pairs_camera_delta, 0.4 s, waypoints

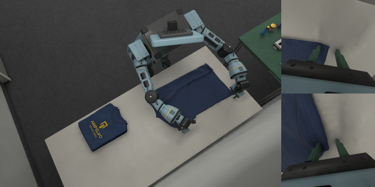R 335 288 1594, 7 35 94, 51 79 -33, 48. L 794 10 1676, 5 36 93, 50 80 -33, 48. Base. Camera 1623, -5 -36 -93

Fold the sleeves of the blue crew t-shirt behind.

R: position x=-4 y=-5 z=+5 rotation rx=-0.3 ry=-0.1 rz=+0.0 grip=-20 | L: position x=-3 y=-5 z=+5 rotation rx=+0.1 ry=+0.0 rz=+0.0 grip=-20 | base forward=+0 left=+0 turn_left=+0.0
